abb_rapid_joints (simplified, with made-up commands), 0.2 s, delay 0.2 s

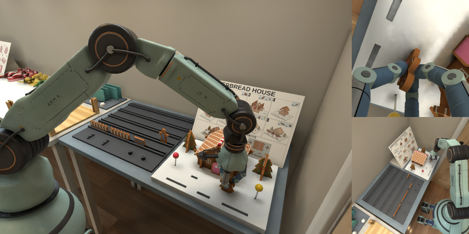R joints 65 40 81 14 54 -65, 237 -534 66, 5 0 -100, 99 -14 5, 4, tips 0 -12 146, 5 6 144, -6 6 144. Torso joints 226. Base. Camera -267 -554 573, 81 33 -49, 39 -92 1
MoveAbsJ [65.4,40.5,81.0,14.1,53.8,-65.3], v10, fine, tool0;
g_MoveTo 3.6;
Set_thumb [0.0,-12.4,146.3];
Set_index [5.5,6.2,143.7];
Set_middle [-6.0,6.3,143.5];
Set_torso [225.8];
Set_base [0.0,0.0,0.0];

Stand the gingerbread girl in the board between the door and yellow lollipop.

MoveAbsJ [62.3,43.4,75.0,6.1,59.4,-57.0], v200, fine, tool0;
g_MoveTo 0.0;
Set_thumb [0.0,2.7,137.7];
Set_index [-6.9,-4.6,133.9];
Set_middle [6.9,-3.6,134.5];
Set_base [-0.1,0.0,0.0];
